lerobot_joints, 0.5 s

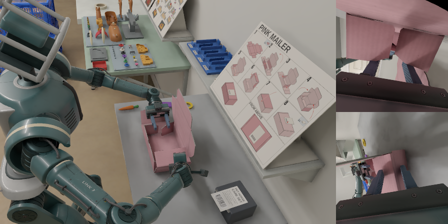R joints 73 52 -94 92 -53 32 -163, 522 -127 74, 26 77 -59, 0 -61 -79, 41. L joints 43 38 -57 68 144 -66 79, 502 98 74, -2 -99 -13, 100 -2 3, 53. Torso joints 378. Base. Camera 215 -849 981, 24 73 -64, 96 -26 6
{"right_j1.pos": 72.6, "right_j2.pos": 52.3, "right_j3.pos": -94.2, "right_j4.pos": 92.1, "right_j5.pos": -53.4, "right_j6.pos": 32.1, "right_j7.pos": -163.3, "right_grip.pos": 38, "left_j1.pos": 43.3, "left_j2.pos": 37.7, "left_j3.pos": -56.9, "left_j4.pos": 68.4, "left_j5.pos": 143.6, "left_j6.pos": -66.3, "left_j7.pos": 78.7, "left_grip.pos": 48, "t1.pos": 378.0, "forward.pos": 0.0, "left.pos": 0.0, "turn_left.pos": 0.0}

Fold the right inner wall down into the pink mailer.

{"right_j1.pos": 73.1, "right_j2.pos": 51.9, "right_j3.pos": -94.8, "right_j4.pos": 92.1, "right_j5.pos": -53.9, "right_j6.pos": 32.2, "right_j7.pos": -162.3, "right_grip.pos": 38, "left_j1.pos": 42.7, "left_j2.pos": 37.6, "left_j3.pos": -57.3, "left_j4.pos": 66.9, "left_j5.pos": 143.2, "left_j6.pos": -66.9, "left_j7.pos": 78.1, "left_grip.pos": 49, "t1.pos": 377.0, "forward.pos": -0.1, "left.pos": 0.1, "turn_left.pos": 0.0}
